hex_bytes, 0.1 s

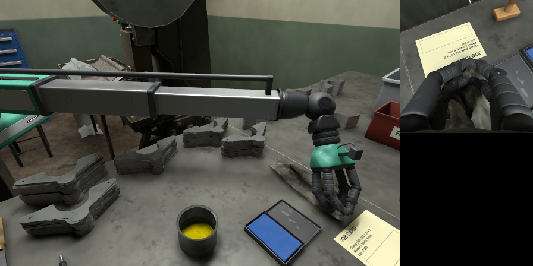R 330 422 358, 13 76 -63, -98 0 -20, 0, tips 18 -3 147, 18 6 149, -18 11 147, -18 -4 147. Camera 1220, 0 52 86, 100 1 0

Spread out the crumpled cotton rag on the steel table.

7F88018157F97E7807FFF800800800800800800800800800800800800
